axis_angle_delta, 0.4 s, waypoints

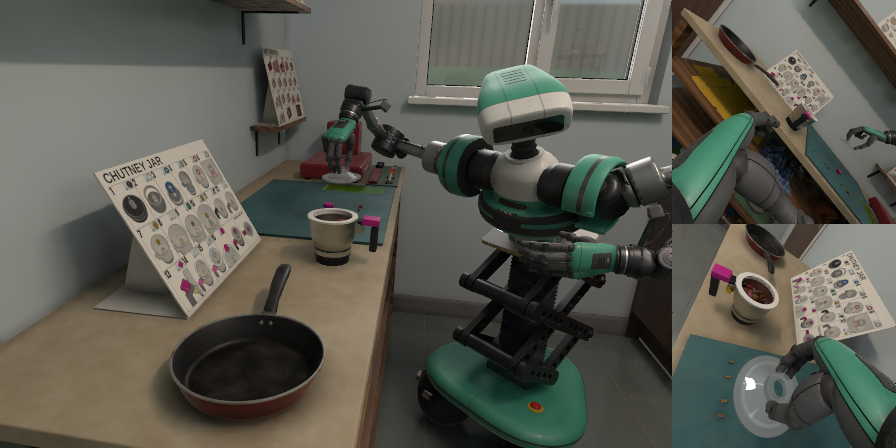R 517 -322 979, -1 0 -100, 94 35 -1, 36, tips 17 20 124, 23 70 125, 7 71 125, -10 43 56, -22 41 51. L 378 228 904, -5 -100 -4, -100 5 2, 96, tips 15 22 118, 21 -115 119, 4 -116 120, -13 -116 117, -28 -112 96. Base. Camera 1300 718 1244, -56 -76 -32, -81 59 3

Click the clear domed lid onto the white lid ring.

right position: 9.4 11.0 0.0; rotation: 0.14 -0.28 -0.95 2.4; gripper: 2.1; thumb: 0.2 2.2 -0.5; index: -0.1 -1.0 -0.2; middle: -0.1 -1.1 -0.3; ring: -0.1 0.0 0.0; little: 0.1 0.0 0.1
left position: 0.0 0.0 0.0; thumb: 0.0 0.0 0.0; index: 0.1 0.1 0.0; middle: 0.0 0.0 0.0; ring: 0.0 0.0 0.0; little: 0.0 0.0 0.0
base: 0.0 0.0 0.0
